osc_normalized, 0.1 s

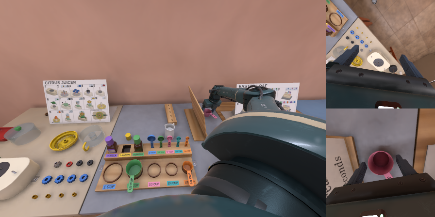R 378 -728 35, 17 -10 -98, -49 -87 0, 79. L 420 332 401, -1 0 -100, 0 100 0, 110. Base. Head -40 38. Camera 96 -55 565, 61 -50 -61, -64 -77 0

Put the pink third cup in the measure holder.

[0.000, 0.000, 0.000, 0.000, 0.000, 0.000, 0.24, 0.000, 0.000, 0.000, 0.000, 0.000, 0.000, -1.00, 0.000, 0.000, 0.000, 0.000, 0.000]
